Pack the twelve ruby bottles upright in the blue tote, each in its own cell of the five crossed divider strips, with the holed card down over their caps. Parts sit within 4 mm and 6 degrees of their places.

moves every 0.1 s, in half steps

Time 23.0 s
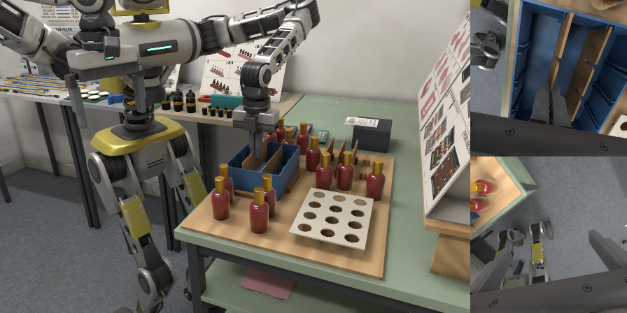C525 R440556415500600500428500431110e369489417 L511604468500600500591500459002e548517522

L500526500e497506488
L500514500e497498493
L499506498498500501518e499502498
L500500500e501502502
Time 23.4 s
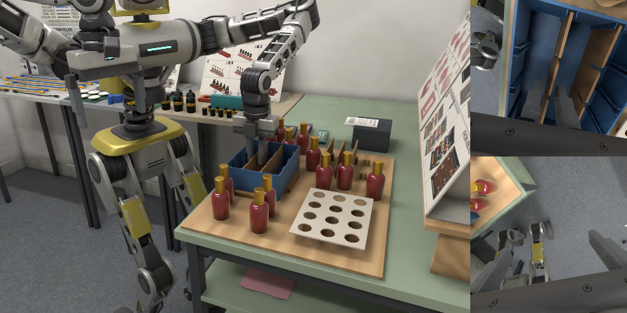C525 R440556415500600500428500431110e369489417 L511606468500600500591500459020e548518521

L500498500500500500500e501500502
L500498500
hold
hold
hold
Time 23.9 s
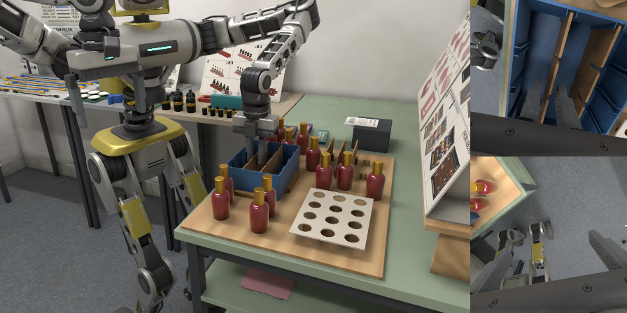C525 R440556415500600500428500431110e369489417 L511606468500600500591500459020e548518521

L500476500
L504450500
L528428503
L555424506
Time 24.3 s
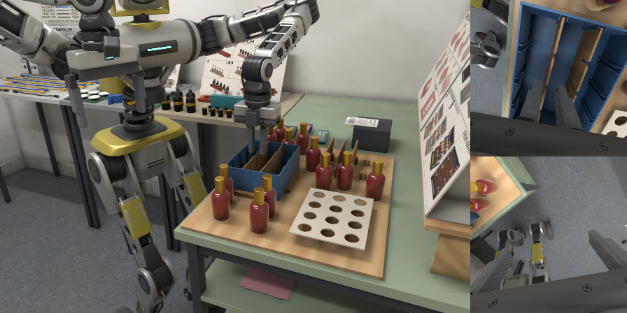C525 R440556415500600500428500431110e369489417 L514597468500600500591500459020e548514525

L589446508
L617476511
L628496512e511514550
L630502512e507512536
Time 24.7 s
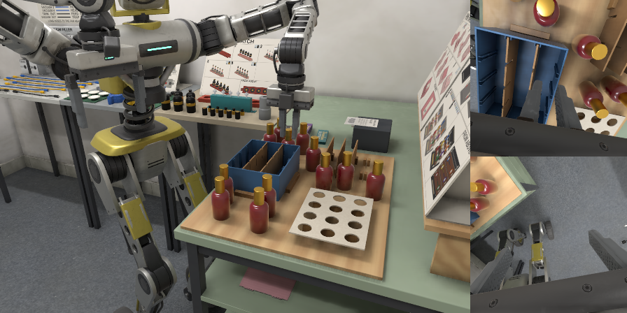C525 R440556415500600500428500431110e369489417 L533589470500600500591500459020e551514538

L630502512
L630502512
L629506514
L624512512
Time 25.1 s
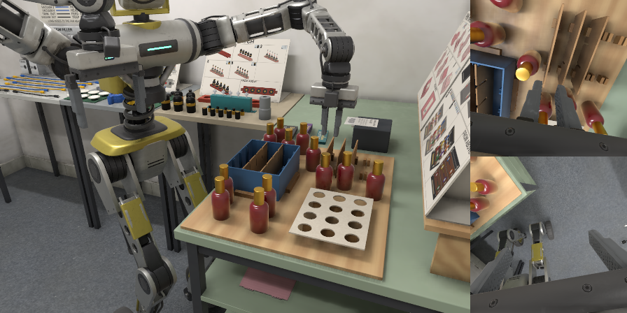C525 R440556415500600500428500431110e369489417 L564590473499600500591501459020e552518542

L594534508
L559552504
L529544500
L511522500
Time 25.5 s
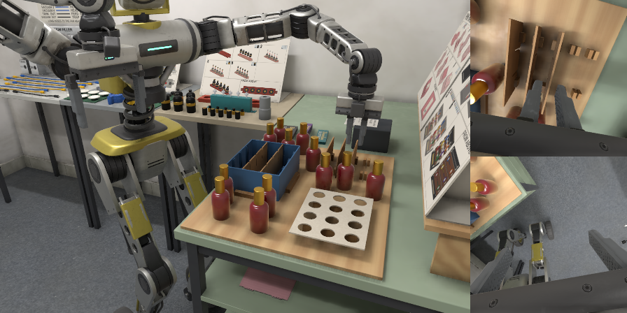C525 R440556415500600500428500431110e369489417 L579598474499600500591501459020e553524539

L500506500
hold
hold
hold
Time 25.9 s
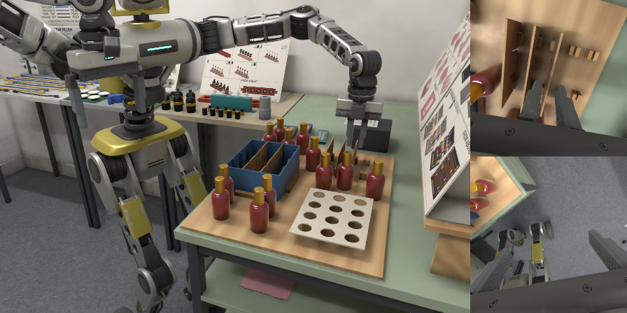C525 R440556415500600500428500431110e369489417 L579599474500600500591500459020e553524539

L500514500
L500530500
L500538500
L500536500
